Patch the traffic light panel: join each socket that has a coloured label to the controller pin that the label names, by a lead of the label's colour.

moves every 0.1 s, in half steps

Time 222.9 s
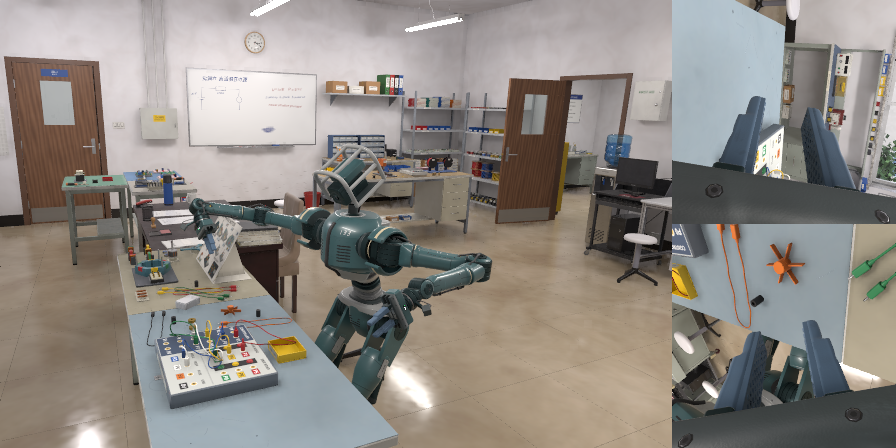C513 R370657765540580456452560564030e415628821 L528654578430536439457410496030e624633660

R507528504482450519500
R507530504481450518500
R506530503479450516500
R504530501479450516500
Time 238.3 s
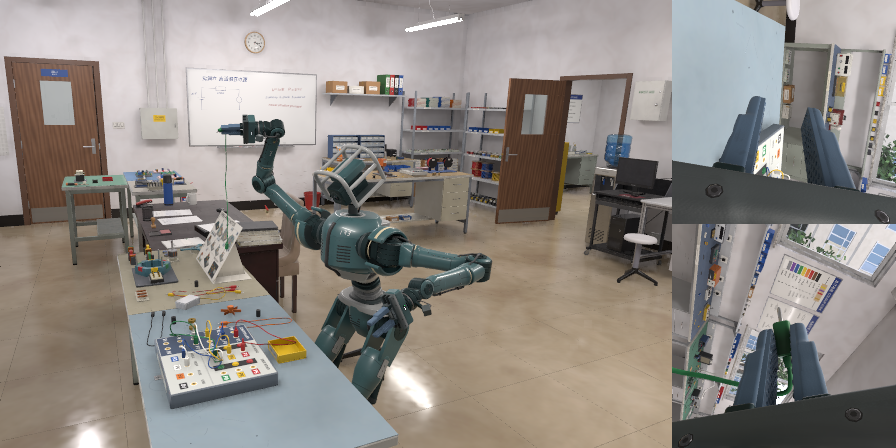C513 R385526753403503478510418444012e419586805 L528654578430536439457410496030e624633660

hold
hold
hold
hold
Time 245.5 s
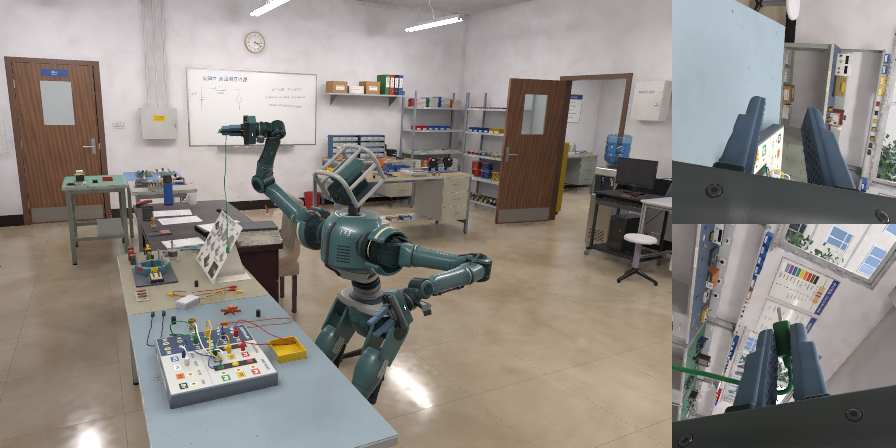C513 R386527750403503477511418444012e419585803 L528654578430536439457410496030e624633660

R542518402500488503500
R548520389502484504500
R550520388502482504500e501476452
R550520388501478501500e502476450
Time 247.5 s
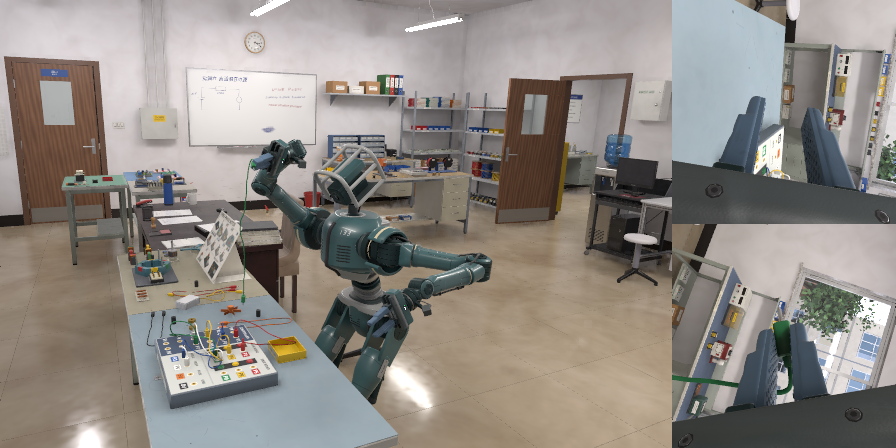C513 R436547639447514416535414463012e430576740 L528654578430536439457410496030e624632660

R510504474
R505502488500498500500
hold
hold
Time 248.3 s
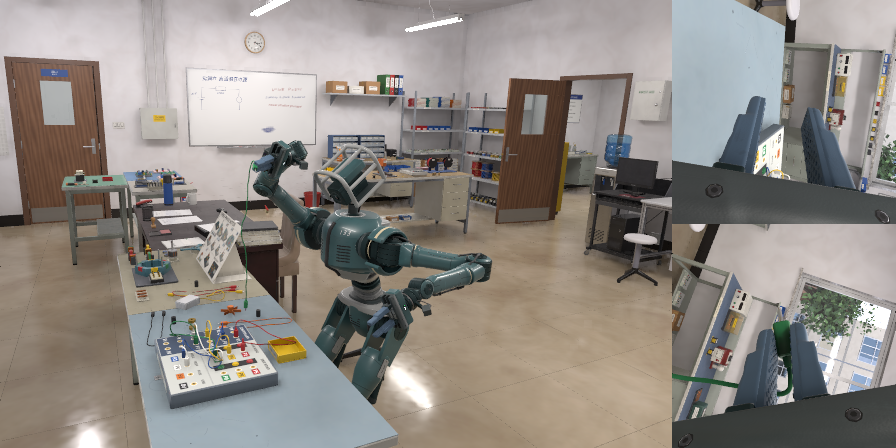C513 R437547635448515416535414463012e432577737 L528654578430536439457410496030e624632660

hold
hold
B500501500
B502504502
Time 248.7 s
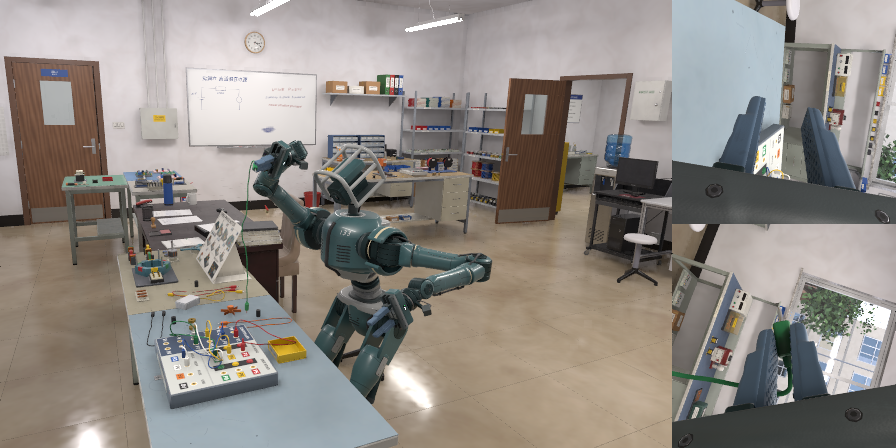C513 R437547635448515416535414463012e432577737 L528654578430536439457410496030e624632660

B504508505
B505513509
B507519512
B509523515
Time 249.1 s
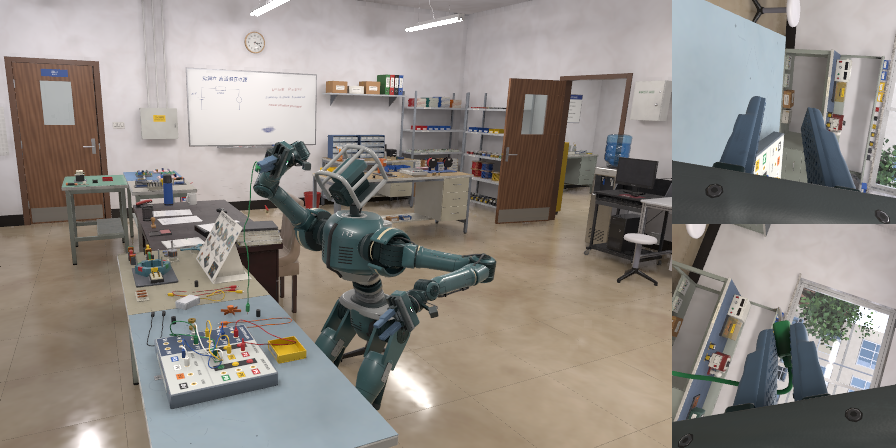C513 R441547628450515415536414464012e434577730 L534654573431536437457410495030e627632657

B511527517
B512530519
B513533520
B514536522
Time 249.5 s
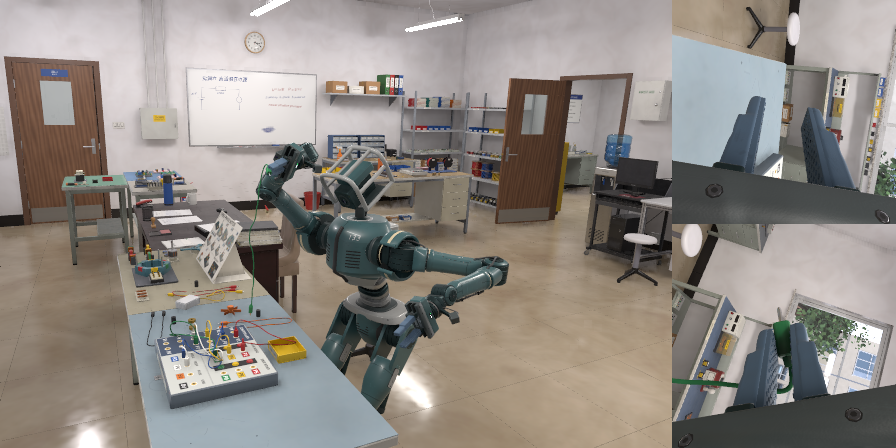C513 R452547611455515412538414466012e439577712 L547654561435536433457410493030e636632650

B514537523
B514538524
B514538524
B515537523
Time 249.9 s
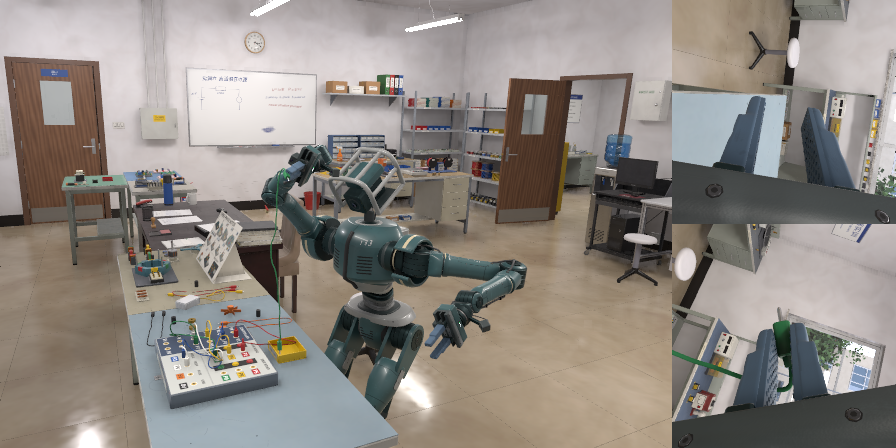C513 R468547590461515409540414469012e447577690 L566654546440536429458410490030e649632642

B514536522
B513534521
B512531520
B511528518
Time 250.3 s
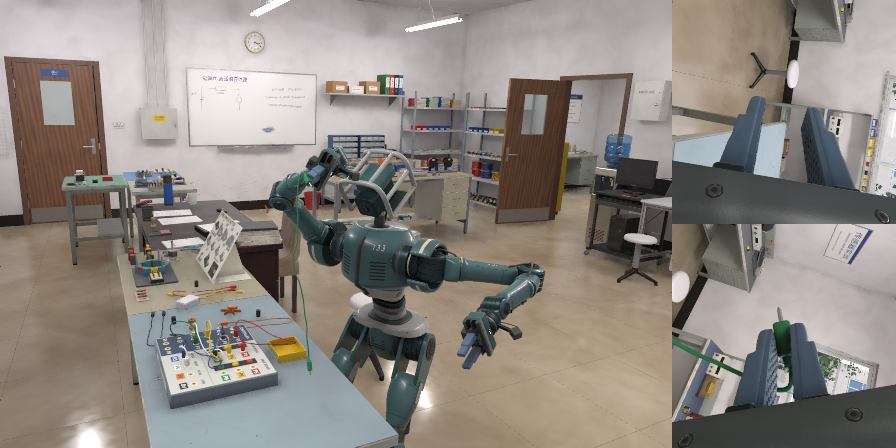C513 R483547572467515407542414471012e456577670 L584654535444536425459410487030e660632636

B510525516
B508521513
B507516510
B505511507
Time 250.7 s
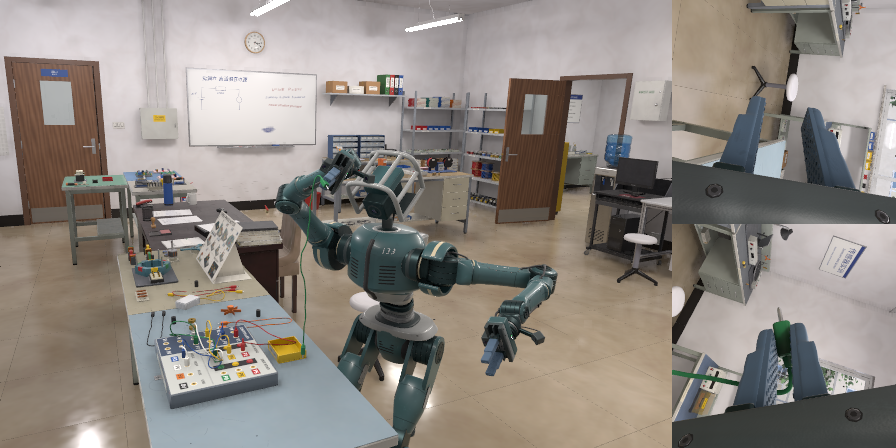C513 R493547561471515405543414473012e462577658 L596654528447536423459410486030e667632632

B502506504
hold
hold
R499500501
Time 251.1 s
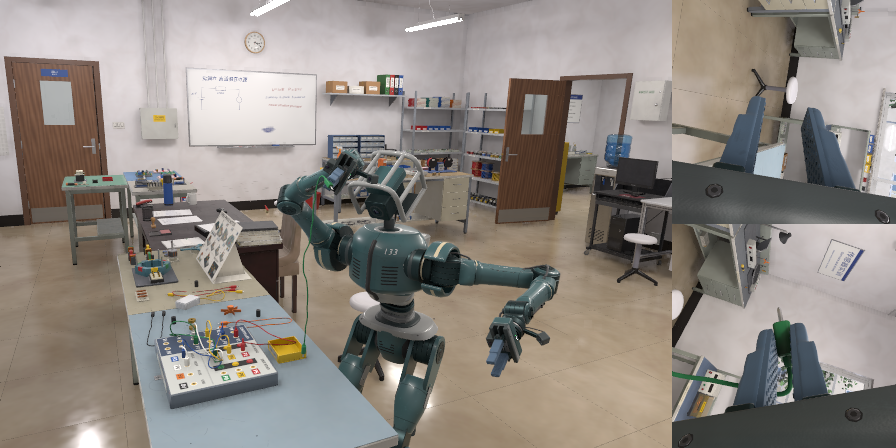C513 R495547559472515405544414474012e463577656 L598654527448536423459410485030e669632631

hold
hold
hold
hold
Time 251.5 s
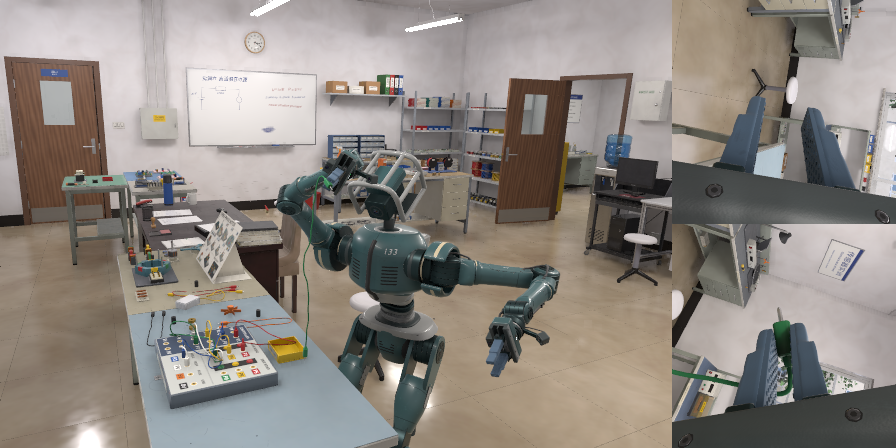C513 R495547559472515405544414474012e463577656 L598654527448536423459410485030e669632631

hold
hold
hold
hold
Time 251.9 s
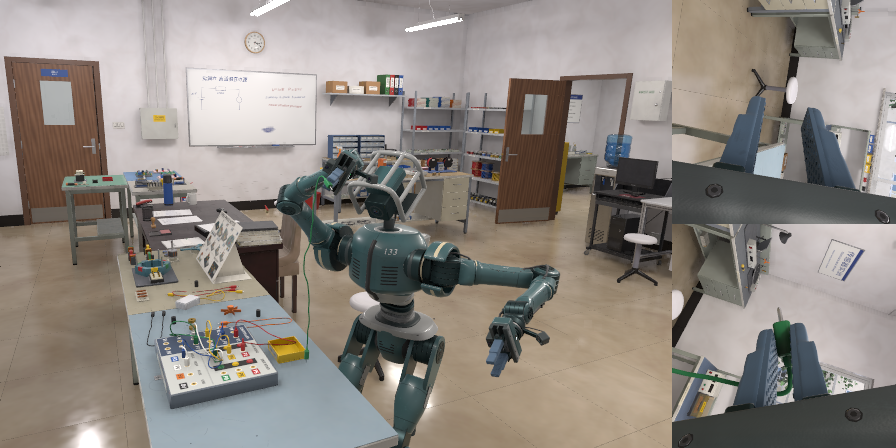C513 R495547559472515405544414474012e463577656 L598654527448536423459410485030e669632631

hold
hold
hold
hold
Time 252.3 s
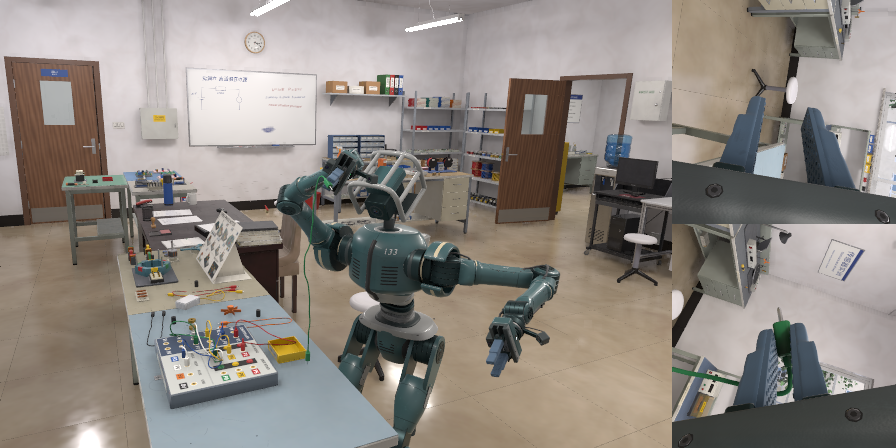C513 R495548559472515405544414474012e463577656 L598654527448536423459410485030e669632631

hold
hold
hold
hold
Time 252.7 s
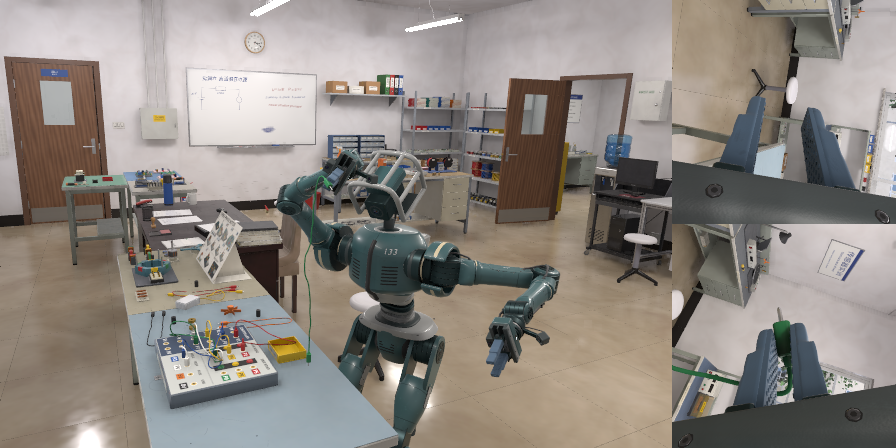C513 R495548559472515405544414474012e463577656 L598654527448536423459410485030e669632631

hold
hold
hold
hold
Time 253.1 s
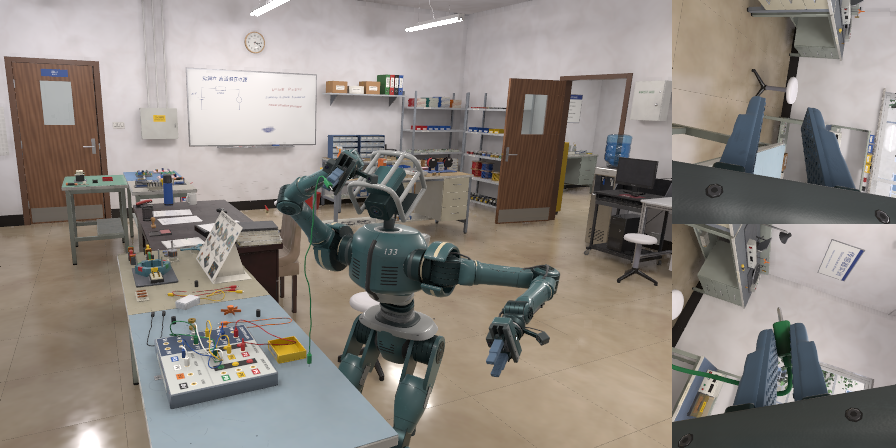C513 R495548559472515405544414474012e463577656 L598654527448536423459410485030e669632631

hold
hold
hold
hold
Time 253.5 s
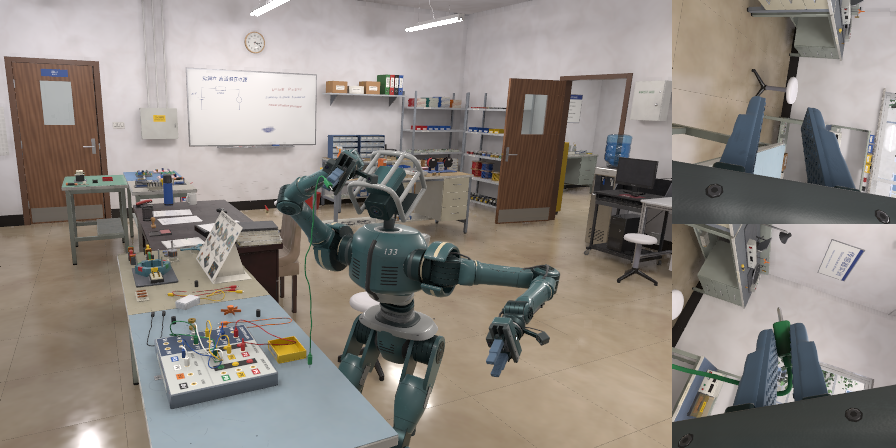C513 R495547559472515405544414474012e463577656 L598654527448536423459410485030e669632631

hold
hold
hold
hold
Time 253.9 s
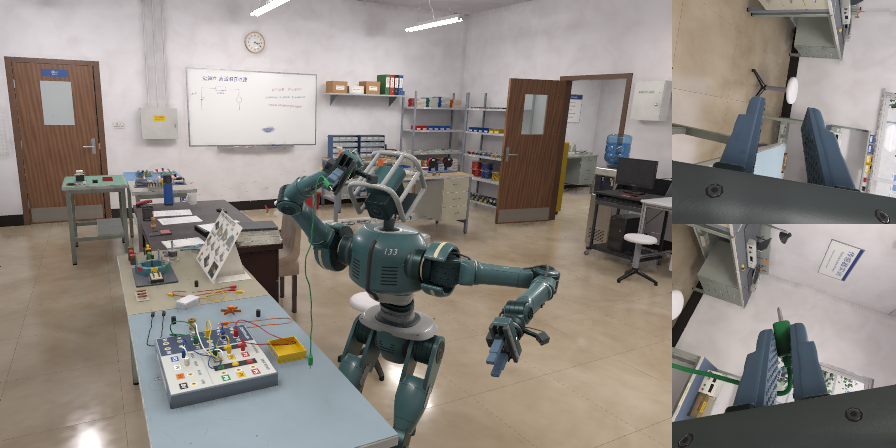C513 R495547559472515405544414474012e463577656 L598654527448536423459410485030e669632631

hold
hold
hold
hold
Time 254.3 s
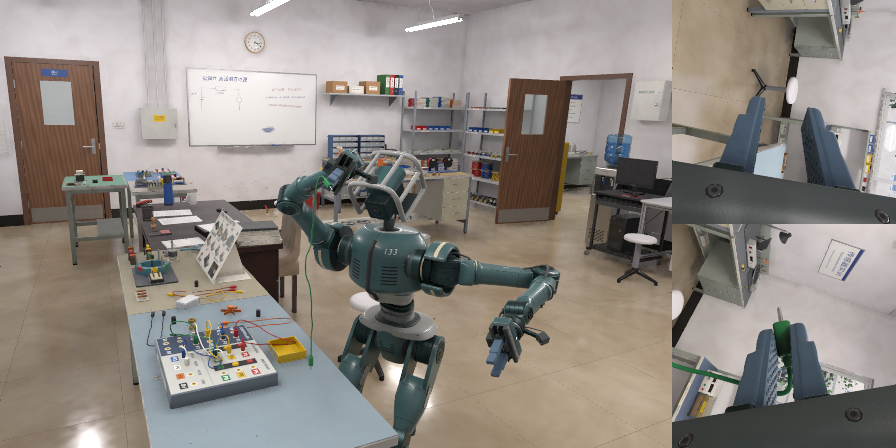C513 R495547559472515405544414474012e463577656 L598654527448536423459410485030e669632631

hold
hold
R506516484501502501500
R513536468503504503500
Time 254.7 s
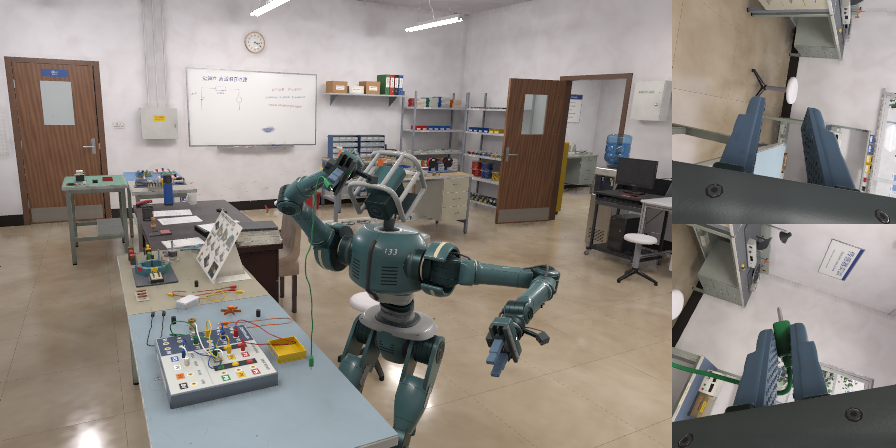C513 R495549558471515405544414473012e464577656 L597654527448536423459410485030e669632631

R518572460506506505500
R518600463509508505500
R510620474510510507500
R501626487514510508500
